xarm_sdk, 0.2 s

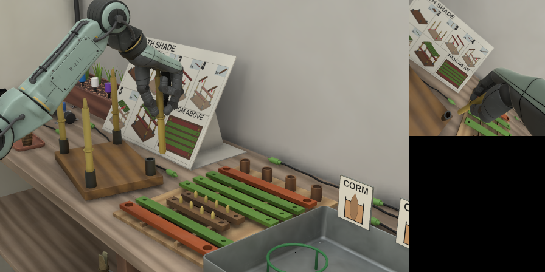R 596 14 200, 4 -1 -100, 100 6 4, 7, tips 19 42 148, 31 68 150, 7 68 149, -13 52 68. Base. Camera -102 -1101 585, 56 76 -33, 80 -60 -1
arm.set_servo_cartesian([596.2, 14.4, 200.1, 177.9, 0.6, 93.4])
arm.set_gripper_position(50)
arm.move_thumb(19.3, 42.2, 147.9)
arm.move_index(30.8, 67.9, 149.6)
arm.move_middle(7.5, 68.4, 149.3)
arm.move_ring(-13.4, 51.9, 67.8)
base.move(0.0, 0.0, 0.0)

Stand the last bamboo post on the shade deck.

arm.set_servo_cartesian([579.0, 38.1, 198.0, 180.0, -0.1, 94.4])
arm.set_gripper_position(0)
arm.move_thumb(20.4, 58.1, 142.9)
arm.move_index(28.9, 60.1, 146.5)
arm.move_middle(7.5, 61.4, 146.3)
arm.move_ring(-13.4, 52.0, 67.8)
